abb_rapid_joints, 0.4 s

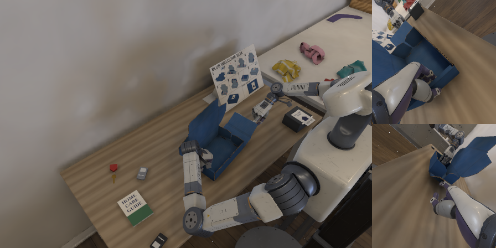R joints 59 62 -85 75 135 -60 -98, 498 -326 43, 2 17 -99, 6 98 17, 0, tips 33 78 95, 26 139 102, 6 40 64, -10 37 58, -22 37 55. L joints 34 32 -44 94 69 -79 -54, 487 124 37, 2 12 -99, 3 99 12, 3, tips 18 -32 124, 24 -51 125, 4 -49 123, -12 -48 120, -28 -51 109. Torso joints 730. Base. Camera -38 720 1169, 52 -47 -72, -66 -75 1
T_ROB_R: MoveAbsJ [58.8,61.8,-85.4,75.0,134.6,-59.6,-98.5], vmax, fine, tool0;
T_ROB_R: g_MoveTo 0.0;
T_ROB_R: Set_thumb [32.6,78.3,94.9];
T_ROB_R: Set_index [26.1,138.7,101.6];
T_ROB_R: Set_middle [5.5,40.1,64.2];
T_ROB_R: Set_ring [-10.1,37.5,58.5];
T_ROB_R: Set_little [-22.2,37.5,55.1];
T_ROB_L: MoveAbsJ [33.7,32.2,-44.0,93.8,69.0,-78.7,-54.0], vmax, fine, tool0;
T_ROB_L: g_MoveTo 3.4;
T_ROB_L: Set_thumb [17.7,-32.0,124.3];
T_ROB_L: Set_index [24.0,-51.4,124.7];
T_ROB_L: Set_middle [3.8,-49.4,122.7];
T_ROB_L: Set_ring [-11.6,-48.1,120.3];
T_ROB_L: Set_little [-27.8,-50.6,109.1];
Set_torso [730.1];
Set_base [0.0,0.0,0.0];

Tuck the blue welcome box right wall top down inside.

T_ROB_R: MoveAbsJ [66.6,61.4,-87.0,84.8,124.7,-60.9,-85.5], vmax, fine, tool0;
T_ROB_R: Set_index [27.3,145.5,94.4];
T_ROB_R: Set_ring [-9.9,37.6,59.1];
T_ROB_R: Set_little [-22.3,37.0,55.9];
T_ROB_L: MoveAbsJ [33.2,31.9,-44.6,92.5,69.0,-78.5,-54.9], vmax, fine, tool0;
T_ROB_L: g_MoveTo 0.0;
T_ROB_L: Set_thumb [18.6,-65.4,109.9];
T_ROB_L: Set_index [19.7,-36.7,117.8];
T_ROB_L: Set_middle [4.2,-45.4,120.8];
T_ROB_L: Set_little [-27.4,-51.1,109.0];
Set_base [0.0,0.1,0.0];
